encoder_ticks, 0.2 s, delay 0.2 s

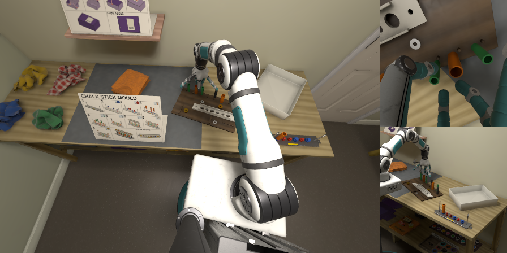R joints -24 63 63 0 55 19, 684 283 109, -1 0 -100, 100 10 -1, 37, tips 0 -26 146, 113 -36 129, 15 22 147, -15 21 147, -113 -37 129. Torso joints 770. Base. Head 12 64. Camera 4 202 894, 43 9 -90, 21 -98 0
1771,2760,2763,2047,2672,2262,37,0,-26,146,113,-36,129,15,22,147,-15,21,147,-113,-37,129,770,0,0,2048,2184,2777

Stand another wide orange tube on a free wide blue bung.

1758,2800,2697,2052,2691,2276,37,0,-27,146,113,-36,129,16,22,146,-15,21,147,-113,-36,129,770,0,0,2048,2183,2777
